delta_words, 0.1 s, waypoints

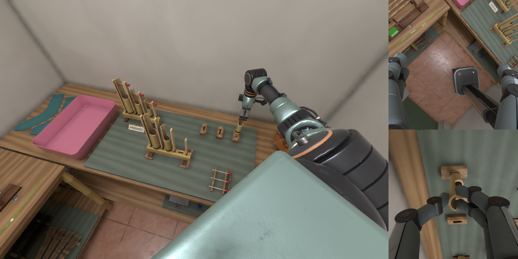R 256 671 620, 0 100 -1, -27 0 -96, 5, tips 0 -12 145, 12 10 146, -12 10 146. L -519 157 -55, -9 90 42, 87 -14 47, 126, tips 0 75 145, 12 -74 147, -12 -74 147. Base. Head -38 52. Camera 877, 0 78 62, 100 0 0

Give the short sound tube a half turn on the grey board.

R right 1 down 1 away 1 ccw 1 close 5t500510496i500492496m500492497 L right 0 tipaway 0 B500500500 E503500
